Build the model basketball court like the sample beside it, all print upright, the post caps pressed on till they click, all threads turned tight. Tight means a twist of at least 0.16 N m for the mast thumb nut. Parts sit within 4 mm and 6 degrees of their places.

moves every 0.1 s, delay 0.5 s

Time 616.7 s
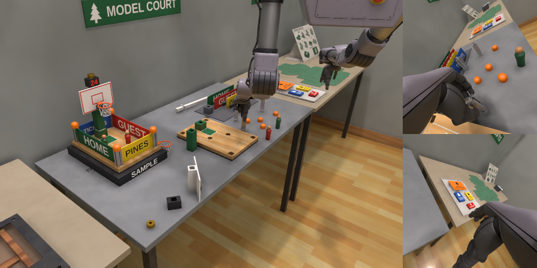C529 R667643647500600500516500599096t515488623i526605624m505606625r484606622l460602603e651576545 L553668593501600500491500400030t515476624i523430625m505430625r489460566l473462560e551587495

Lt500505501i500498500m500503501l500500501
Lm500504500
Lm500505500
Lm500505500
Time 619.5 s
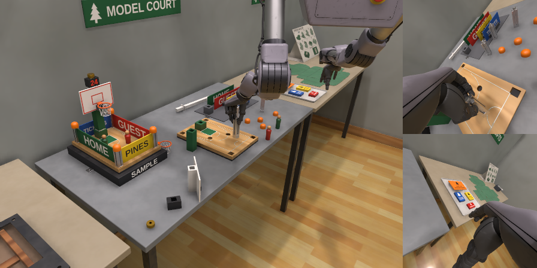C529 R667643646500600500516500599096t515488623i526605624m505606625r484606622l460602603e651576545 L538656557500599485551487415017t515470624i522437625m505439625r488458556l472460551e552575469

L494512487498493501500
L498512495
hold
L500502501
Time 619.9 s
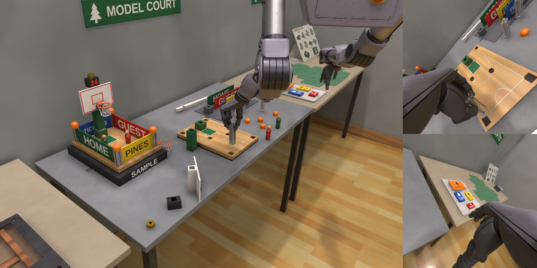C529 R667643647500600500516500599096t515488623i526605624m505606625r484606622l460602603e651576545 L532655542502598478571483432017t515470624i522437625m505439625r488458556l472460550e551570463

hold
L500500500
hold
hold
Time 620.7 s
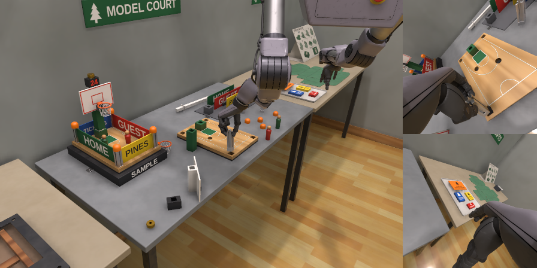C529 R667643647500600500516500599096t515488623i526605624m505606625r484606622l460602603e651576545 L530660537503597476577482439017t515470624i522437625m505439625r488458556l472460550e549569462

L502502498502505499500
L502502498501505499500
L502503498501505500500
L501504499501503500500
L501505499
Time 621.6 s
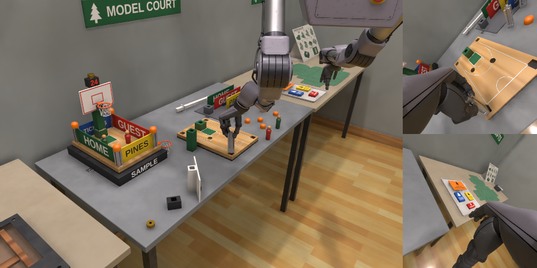C529 R667643647500600500516500599096t515488623i526605624m505606625r484606622l460602603e651576545 L531661536501598478570484431017t515470624i522437625m505439625r488458556l472460550e549567460

L499500505
L499500505
L500501502502500500500
L500502498505500501500
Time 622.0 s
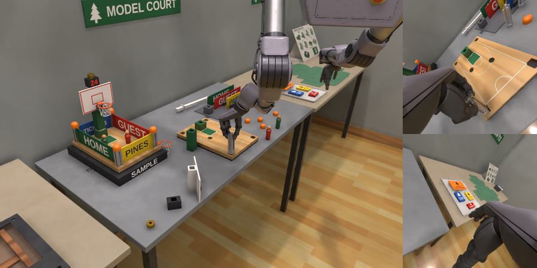C529 R667643647500600500516500599096t515488623i526605624m505606625r484606622l460602603e651576545 L531663537501598479570484431017t515470624i522437625m505439625r488458556l472460550e549568461

L500503492508500501500t500484495i500506498m500513494
L501503489510500501500
L500505488512500501500
L501506488512500501500
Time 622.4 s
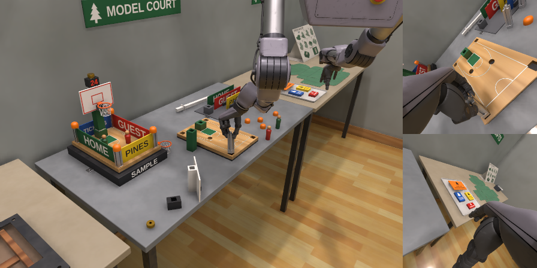C529 R667643646500600500516500599096t515488623i526605624m505606625r484606622l460602603e651576545 L531663539501598479570484431017t515470624i522437625m505439625r488458556l472460550e549569462

L501506490509501501500
L501506493506500500500
L500504497504500500500
L500501499
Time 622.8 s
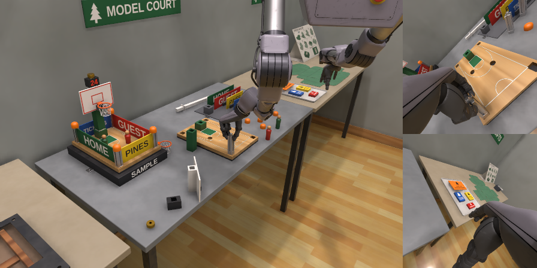C529 R667643647500600500516500599096t515488623i526605624m505606625r484606622l460602603e651576545 L531664536500600490570494429017t515470624i522437624m505439626r488458556l472460550e549566459

hold
hold
L500500500t500488497i500503499m500510496
L500499500t500496499i500501500m500504499
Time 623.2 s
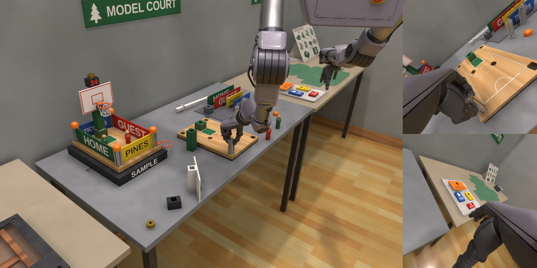C529 R667643647500600500516500599096t515488623i526605624m505606625r484606622l460602603e651576545 L532667533498600502570503429016t515470624i522437624m505439625r488458556l472460550e546563456

Lt500501500i500499500m500499500
hold
Li500499500
L500499500t500501500i500499500m500499500
L500492500t500503500i500497500m500497500
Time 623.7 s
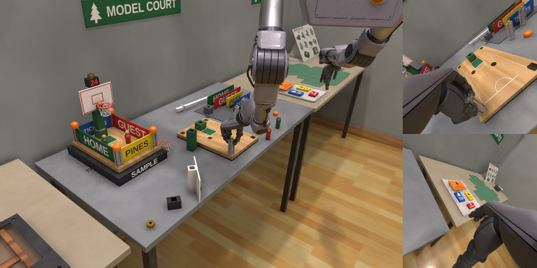C529 R667643647500600500516500599096t515488623i526605624m505606625r484606622l460602603e651576545 L532666532498600503570504429017t514470624i522437624m505439626r488458556l472460550e545563456

L500483501t500501500i500499500m500498500r500500501
L501471506500502500500t500504500i500495500m500495499r500501502l500501501
L503464514500504500500t500505500i501493500m500491499r500501505l500501504
L507474530500509500500i501493501r500502506
L512491545499513500500i500496501m500495500r500502506l500501505
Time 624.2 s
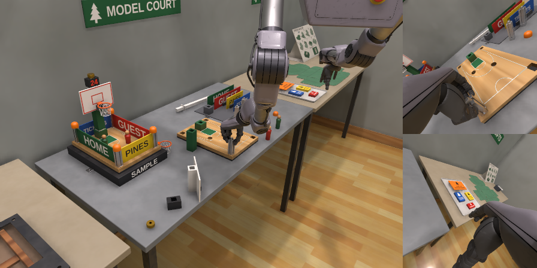C529 R667643647500600500516500599096t515488623i526605624m505606625r484606622l460602603e651576545 L532666532498600503570504429021t515472624i522435624m505437626r488458556l472460550e545563456

L514499553500515500500r500501505l500501505
L514500553500515500500r500500504
L513500553500516501500l500501503
L513500553499516501500
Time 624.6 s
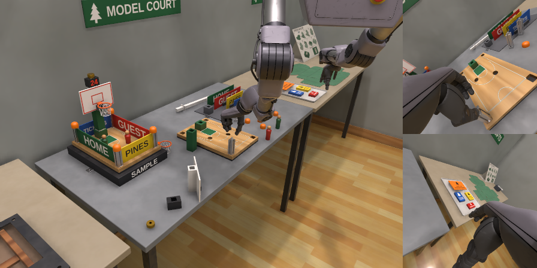C529 R667643646500600500516500599096t515488623i526605624m505606625r484606622l460602603e651576545 L533654536499600503567503426032t514477624i523429624m505430625r488459559l472461553e547558452

L513500553499516500500
L513499553500516500500
L513499552500515500500
L513500553500515500500
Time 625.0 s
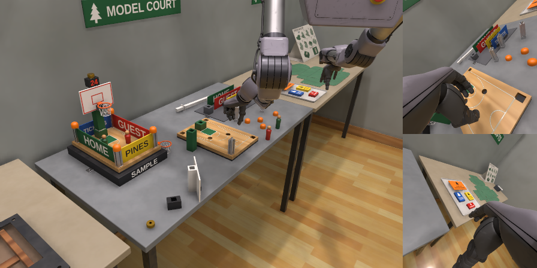C529 R667643646500600500516500599096t515488623i526605624m505606625r484606622l460602603e651576545 L538653559500600503549503413037t514479624i523427625m505427625r489460565l473462558e549568461

L513500554500516500500
L513499553499516501500
L514499553499516501500
L513499553500515500500
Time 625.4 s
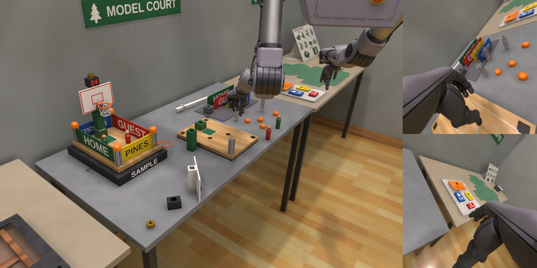C529 R667643647500600500516500599096t515488623i526605624m505606625r484606622l460602603e651576545 L543653581500600502528502404037t514479624i523427625m505427625r489460566l473462559e550579477

L513500553500515500500
L513500553500516500500
L513499552500516500500
L513499552500515500500
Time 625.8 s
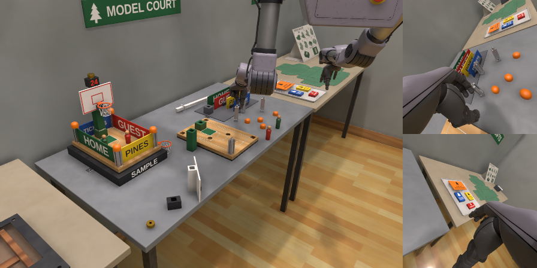C529 R667643646500600500516500599096t515488623i526605624m505606625r484606622l460602603e651576545 L549653604500600501505501400037t514479624i523427625m505427625r489460566l473462559e550587497

L513502551500514500500
L512505546500513500500
L506510528500508500500
L502514511500504500500
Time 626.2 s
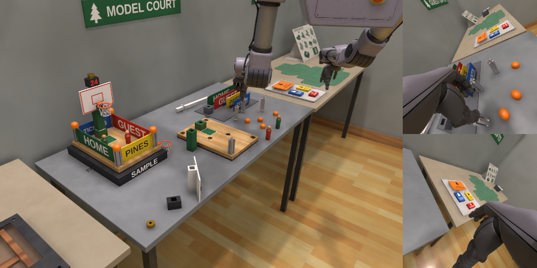C529 R667643647500600500516500599096t515488623i526605624m505606625r484606622l460602603e651576545 L554653626500600500482500402037t514479624i523427625m505427625r489460566l473462559e550590521

L500512500
hold
hold
hold
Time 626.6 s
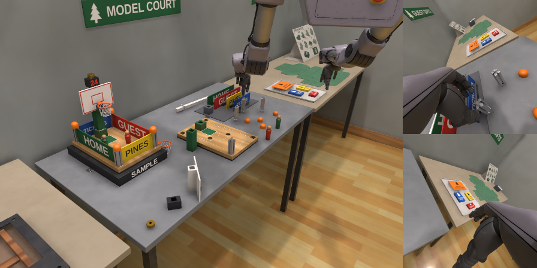C529 R667643647500600500516500599096t515488623i526605624m505606625r484606622l460602603e651576545 L559655647500600500463500407037t514479624i523427625m505427625r489460566l473462559e552585545

L500500499
hold
hold
L500506499500501500500
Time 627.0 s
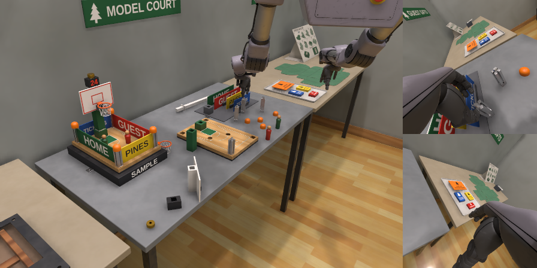C529 R667643647500600500516500599096t515488623i526605624m505606625r484606622l460602603e651576545 L559658648500600500461500408037t514479624i523427625m505427625r489460566l473462559e552583551

L500512499
L500517499500502500500
L500519500t501499500i500502500m500501500
L500517500t501496500i500505500m500505500
L500514500
L500508500t500499500i500501500m500501500
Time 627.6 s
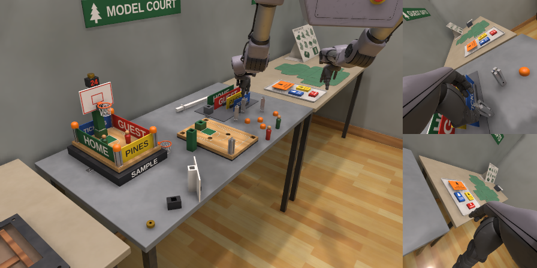C529 R667643647500600500516500599096t515488623i526605624m505606625r484606622l460602603e651576545 L559659648500600500461500408037t514479624i523427625m505427625r489460566l473462559e553583551

Lt500495499i500503499m500502499r500500499
Lt500501500i500501500m500501500r500501500
Lt500497500i500503500m500503500
Lt500498501i500503501m500504501r500500501
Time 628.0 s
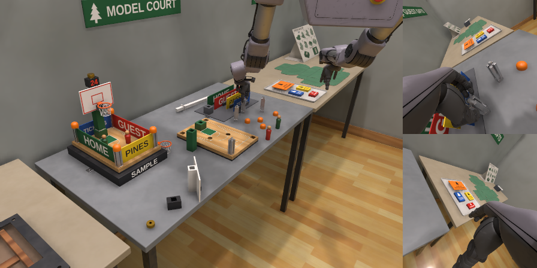C529 R667643647500600500516500599096t515488623i526605624m505606625r484606622l460602603e651576545 L559667647500600500459500409034t515478624i523429625m505428625r489460566l473462559e553581555

Li500504500m500504500
Lt500497500i500505500m500505500
Lt500496500i499506500m500505500
Lt500495500m500505500
Lt500497499i500502499m500501499
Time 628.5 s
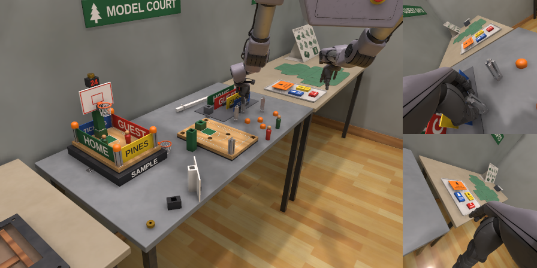C529 R667643647500600500516500599096t515488623i526605624m505606625r484606622l460602603e651576545 L559669647500600500459500409027t515474624i522433625m505432625r489460566l473462559e554581556

Lt501489497i500505498m500503498r500500498l500500499
Lt502482494i499508497m500507497r500500497l500500497
Lt502480493i499510496m500509496
L500498500i499511496m500510496r500500497
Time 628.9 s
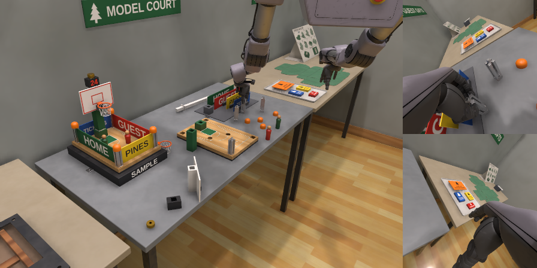C529 R667643647500600500516500599096t515488623i526605624m505606625r484606622l460602603e651576545 L559669647500600500459500409020t515472624i522437626m505437625r489460566l473462559e554581556

L500491500t502481494r500500497l500500498
L500483498l500500498
L499477489500501499500r500500497l500500498
L498476477501503498500l500499498
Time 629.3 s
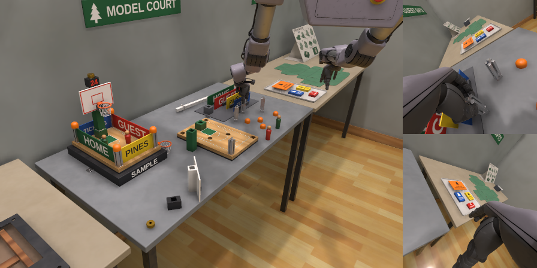C529 R667643647500600500516500599096t515488623i526605624m505606625r484606622l460602603e651576545 L559669647500600500459500409017t515470624i522438626m505438625r489460564l473462557e554581556

L497483460501504496500
L497493448501505495500r500499497l500499498
L497498441501505495500
L497498443501505495500
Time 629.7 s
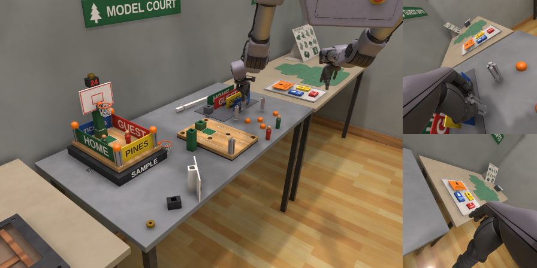C529 R667643647500600500516500599096t515488623i526605624m505606625r484606622l460602603e651576545 L559664647500600500459500409016t515470624i522438625m505439625r489460561l473462555e553582553

L497498443500506494500r500499499l500499499
L496498443500506494500
L496498442501506494500
L496498443501505494500r500499499l500499499
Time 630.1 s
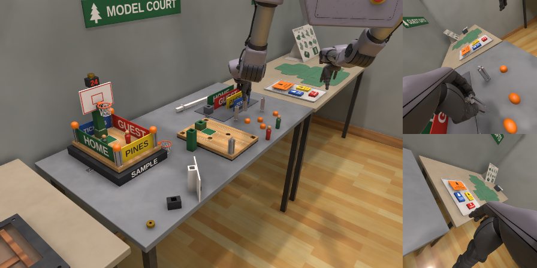C529 R667643646500600500516500599096t515488623i526605624m505606625r484606622l460602603e651576545 L558658629505600502454504411016t515470624i522438625m505439625r488459558l473461553e547588533

L496498442501505494500
L496498444501505495500
L496499446501506495500
L497502449500505495500
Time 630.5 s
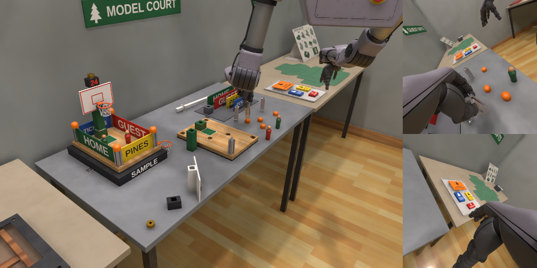C529 R667643646500600500516500599096t515488623i526605624m505606625r484606622l460602603e651576545 L557656605512599502447509415016t515470624i522438625m505439625r488458557l472460552e537588510

L498508467500503496500
L499514485
L500511497
hold
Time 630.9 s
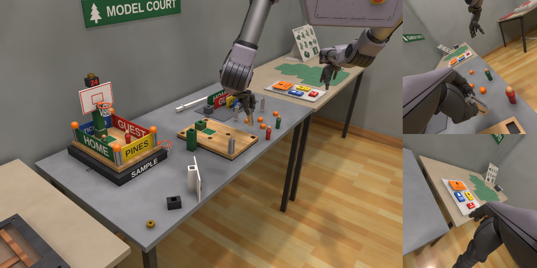C529 R667643647500600500516500599096t515488623i526605624m505606625r484606622l460602603e651576545 L557655580520598503442515420016t515470624i522438625m505439625r488457556l472460551e527580490

hold
hold
hold
L501502499500502500500
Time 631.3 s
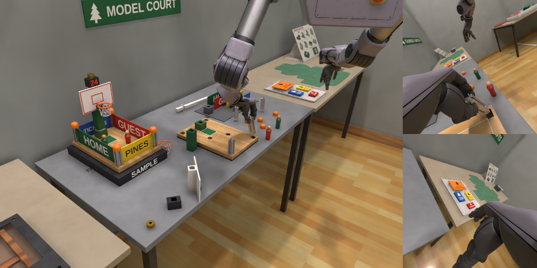C529 R667643647500600500516500599096t515488623i526605624m505606625r484606622l460602603e651576545 L556659568524597503440518422016t515470624i522438625m505439625r488457556l472460551e522574481

L502504498501503500500
L502504498501503500500
L502504498501503500500
L501505499
L501506500500501499500
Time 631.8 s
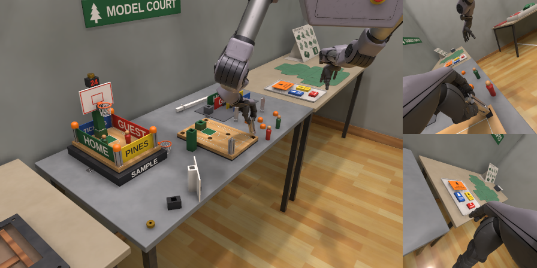C529 R667643647500600500516500599096t515488623i526605624m505606625r484606622l460602603e651576545 L556660568524597503439518422016t515470624i522438625m505439625r488457556l472460551e522574481

L500504500
L498501500
L496500499
L495501499
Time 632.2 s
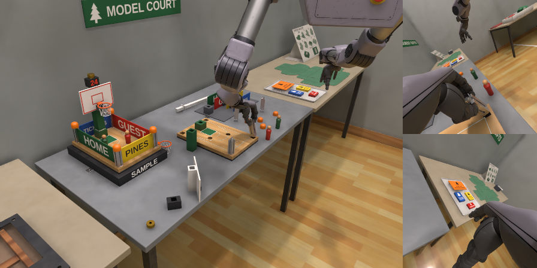C529 R667643647500600500516500599096t515488623i526605624m505606625r484606622l460602603e651576545 L557662567524597503436519426016t515470624i522438625m505439625r488457556l472460551e522575482

L494501499
L495500500500500501500
L498501500499500503500
L503502500499500505500
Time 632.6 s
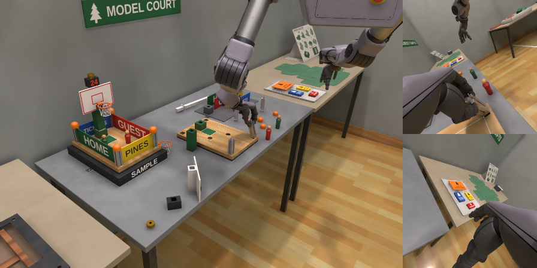C529 R667643647500600500516500599096t515488623i526605624m505606625r484606622l460602603e651576545 L557663567525597503436519426016t515470624i522438625m505439625r488457556l472460551e522575483

L507503500499500508500
L510504500499500510500
L512505500499500511500
L512506501499500512500
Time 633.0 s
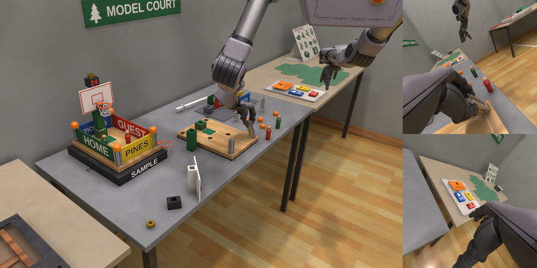C529 R667643647500600500516500599096t515488623i526605624m505606625r484606622l460602603e651576545 L555663567524597503435518426016t515470624i522438625m505439625r488457556l472460551e520575484

L510506501499500510500
L508505501500500507500
L503503500
hold
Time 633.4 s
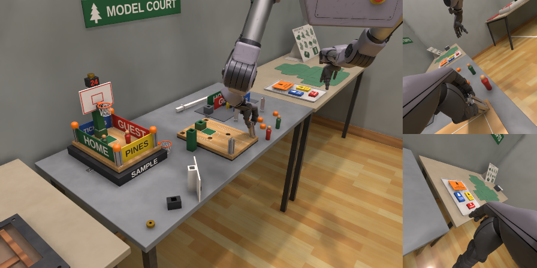C529 R667643647500600500516500599096t515488623i526605624m505606625r484606622l460602603e651576545 L558665567513599501434510426016t515470624i522438625m505439625r488457556l472460551e529577482

hold
hold
Lt501485496i499508498m500507498
L500500500t500495499i500503499m500502499
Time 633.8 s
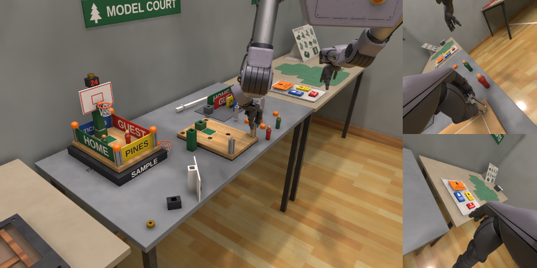C529 R667643647500600500516500599096t515488623i526605624m505606625r484606622l460602603e651576545 L561667568501600501433501426016t515470624i522438625m505439625r488457556l472460551e542580481

Lt500501500i500499500m500499500
hold
Lt500501500i500499500m500499500
L500499500i500499500m500499500
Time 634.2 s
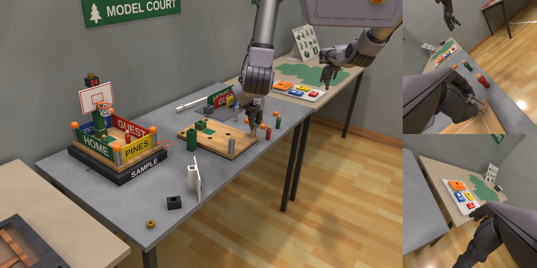C529 R667643647500600500516500599096t515488623i526605624m505606625r484606622l460602603e651576545 L561667568501600501433501426016t515470624i522438625m505439625r488457556l472460551e542580481

L500493500t500503500i500497500m500497500
L500484500t500501500i500499500m500499500
L499472504500499500500t500504500i500496500m500495500r500501502l500501502
L497465510500497500500t500506500i501493500m500492500r500501505l501502505
L493474526500492500500t500505500r500501506l501503505
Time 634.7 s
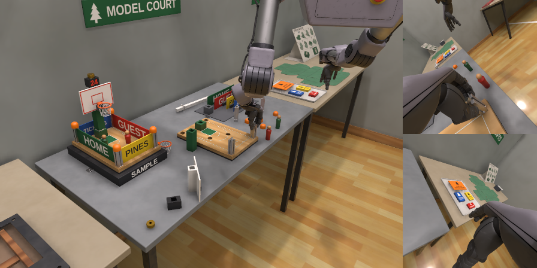C529 R667643647500600500516500599096t515488623i526605624m505606625r484606622l460602603e651576545 L561667568501600501433501426020t515472624i522437625m505437625r488457556l472460551e542580481

L489488541499487500500r500501505l500502505
L488498550499484500500i500498500r500501505l500501504
L488500552500483500500r500501504l500500503
L488500550500484501500r500501503
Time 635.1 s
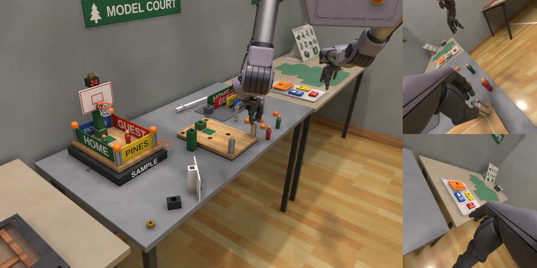C529 R667643646500600500516500599096t515488623i526605624m505606625r484606622l460602603e651576545 L561658569501600501434501425026t515475624i522434625m505434625r488458557l472460552e542579478

L487500550500484501500l500500501
L487500551500484501500r500500501
L488501549501484501500
L489504546501485501500
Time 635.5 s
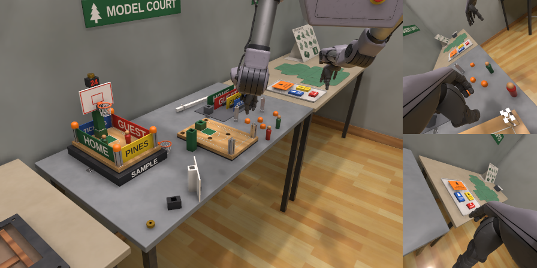C529 R667643647500600500516500599096t515488623i526605624m505606625r484606622l460602603e651576545 L556654586501600500450500414036t515479624i523428625m505427625r489459563l473463558e540582487

L490507542500486500500
L494511526500492500500
L497514510500496501500
L500511499
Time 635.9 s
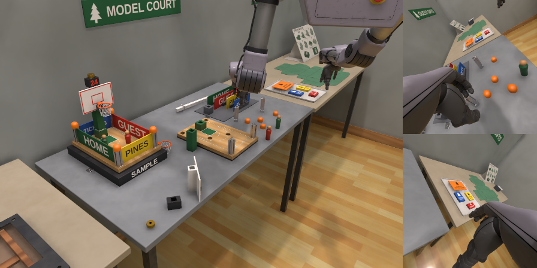C529 R667643647500600500516500599096t515488623i526605624m505606625r484606622l460602603e651576545 L550654607500600499471499404037t515479624i523427625m505427625r489460566l473463559e541587504

hold
hold
L500500500
hold
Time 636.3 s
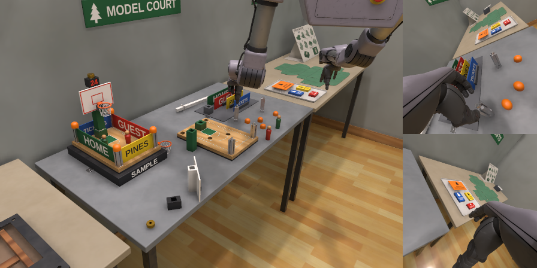C529 R667643647500600500516500599096t515488623i526605624m505606625r484606622l460602603e651576545 L546657621500600499487499401037t515479624i523427625m505427625r489460566l473463559e544589519

hold
L500504500500502500500
L500509500501504500500
L500516501501504500500
L500519501500503500500t500498500i500502500m500502500
L500518501500502500500t500495500i500505500m500505500
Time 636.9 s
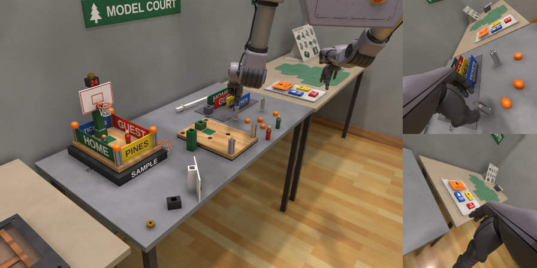C529 R667643647500600500516500599096t515488623i526605624m505606625r484606622l460602603e651576545 L546659621500600499487499401037t515479624i523427625m505427625r489460566l473463559e545589520

L500514500t500495499i500502499m500502499
L500508499t500499500i500501500m500501500
hold
Lt500494499i500504500m500504500r500500499l500500499
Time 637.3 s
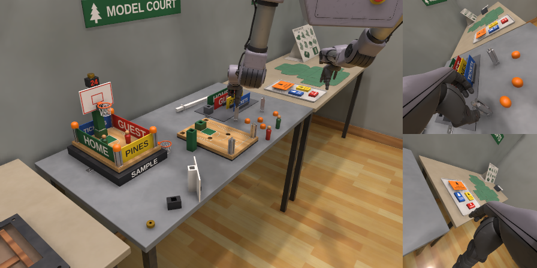C529 R667643646500600500516500599096t515488623i526605624m505606625r484606622l460602603e651576545 L546663621500600500483500401037t515479624i523427625m505427625r489460566l473463559e545589521

Lt500500501i500501500m500501500r500501500l500499500
Lt500497500i500503500m500503500
Lt500498500i500504500m500504500r500500501l500500501
Lt500495500
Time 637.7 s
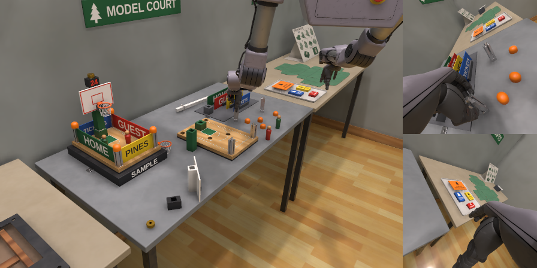C529 R667643646500600500516500599096t515488623i526605624m505606625r484606622l460602603e651576545 L546669621500600500481500402029t515475624i523430625m505430625r489460566l473463559e545589524

Li500504500m500504500
Lt500499500i500504500m500504500
Lt500498499i500501500m500501500
Lt501490497i500504499m500504498r500500498l500500498
